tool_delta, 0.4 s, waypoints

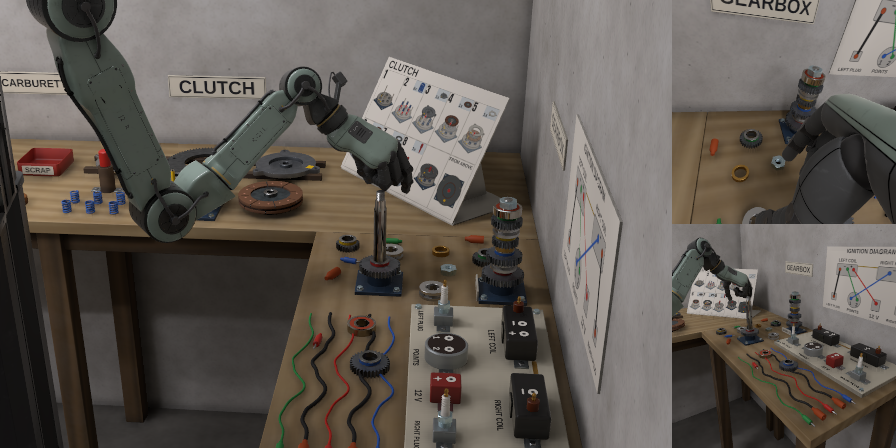R 96 730 1753, 24 91 34, 82 0 -58, 42, tips 20 14 149, 20 98 150, 8 52 90, -14 48 80. Base. Camera 1786, 0 42 91, 100 1 0

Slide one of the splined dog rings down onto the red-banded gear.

R469489583489500525501t500500500i500500500m500500500r500500499 B500500500
